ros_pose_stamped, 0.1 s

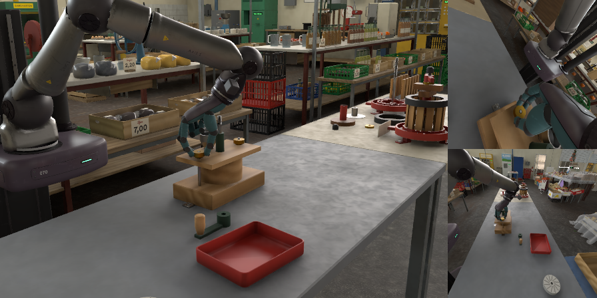R 427 224 130, -1 1 -100, -82 -58 0, 20, tips 15 29 124, 24 64 125, 6 64 126, -10 43 56, -22 41 51. Base. Camera 1155 -554 446, -62 74 -28, 77 64 -1
pose: {position: {x: 0.4272, y: 0.2236, z: 0.1303}, orientation: {x: -0.888, y: 0.460, z: 0.006, w: 0.003}}
gripper: {position: 0.0205}
thumb: {thumb_x: 0.0145, thumb_y: 0.0286, thumb_z: 0.1243}
index: {index_x: 0.0241, index_y: 0.0638, index_z: 0.1247}
middle: {middle_x: 0.0058, middle_y: 0.0644, middle_z: 0.1257}
ring: {ring_x: -0.0097, ring_y: 0.0429, ring_z: 0.0561}
little: {little_x: -0.0218, little_y: 0.0414, little_z: 0.0513}
base: {forward: 0.0000, left: 0.0000, turn_left: 0.000}

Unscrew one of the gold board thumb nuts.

pose: {position: {x: 0.4271, y: 0.2243, z: 0.1304}, orientation: {x: -0.889, y: 0.459, z: 0.002, w: 0.002}}
gripper: {position: 0.0054}
thumb: {thumb_x: 0.0157, thumb_y: 0.0525, thumb_z: 0.1162}
index: {index_x: 0.0222, index_y: 0.0541, index_z: 0.1218}
middle: {middle_x: 0.0056, middle_y: 0.0519, middle_z: 0.1205}
ring: {ring_x: -0.0099, ring_y: 0.0423, ring_z: 0.0555}
little: {little_x: -0.0214, little_y: 0.0414, little_z: 0.0513}
base: {forward: -0.0001, left: -0.0001, turn_left: 0.000}
